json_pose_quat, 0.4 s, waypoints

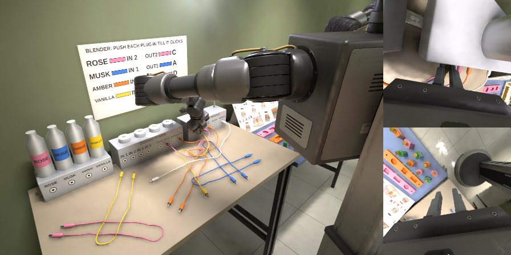R 375 -169 248, 0 0 -100, -100 -2 0, 26. L 608 293 48, 48 -17 -86, 43 -81 40, 12. Camera -394 518 590, 88 -16 -45, -19 -98 -2
{"right": {"position": [0.375, -0.169, 0.248], "rotation": [0.001, 0.716, -0.699, -0.001], "gripper": 0.026}, "left": {"position": [0.608, 0.293, 0.048], "rotation": [0.156, 0.926, 0.269, 0.213], "gripper": 0.012}}

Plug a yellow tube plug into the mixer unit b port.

{"right": {"position": [0.374, -0.169, 0.248]}, "left": {"position": [0.557, 0.294, 0.108], "rotation": [0.176, 0.969, 0.029, 0.173], "gripper": 0.026}}
